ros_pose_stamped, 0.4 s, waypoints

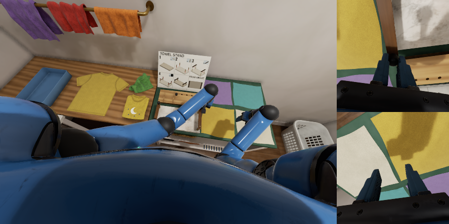R 425 -438 128, 19 -6 -98, 26 96 0, 50. L 506 -174 107, 8 -3 -100, 34 94 0, 19. Base. Head 8 64. Camera 89 10 824, 43 6 -90, 14 -99 0
right_pose: {position: {x: 0.4248, y: -0.4382, z: 0.1284}, orientation: {x: 0.133, y: 0.986, z: -0.015, w: 0.101}}
right_gripper: {position: 0.0495}
left_pose: {position: {x: 0.5059, y: -0.1744, z: 0.1070}, orientation: {x: 0.175, y: 0.984, z: -0.010, w: 0.042}}
left_gripper: {position: 0.0195}
base: {forward: 0.0000, left: 0.0000, turn_left: 0.000}
head: {pan: 0.139, tilt: 1.118}

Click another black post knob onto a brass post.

right_pose: {position: {x: 0.4261, y: -0.4385, z: 0.1275}, orientation: {x: 0.133, y: 0.986, z: -0.014, w: 0.100}}
left_pose: {position: {x: 0.5065, y: -0.1740, z: 0.1055}, orientation: {x: 0.175, y: 0.984, z: -0.010, w: 0.042}}
left_gripper: {position: 0.0000}
base: {forward: 0.0000, left: -0.0001, turn_left: 0.000}
